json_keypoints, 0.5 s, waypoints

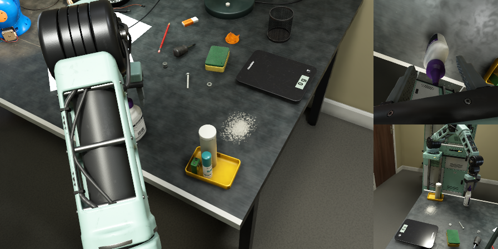R 665 293 142, 0 0 -100, 59 -81 0, 67. Camera 194 -252 885, 50 38 -78, 52 -85 -8
{"arm": {"points": [665.1, 293.5, 262.3, 639.0, 328.6, 142.3, 690.5, 258.0, 142.3]}}

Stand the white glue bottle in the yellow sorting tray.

{"arm": {"points": [664.5, 293.9, 260.8, 650.3, 312.9, 140.8, 678.3, 274.6, 140.8]}}
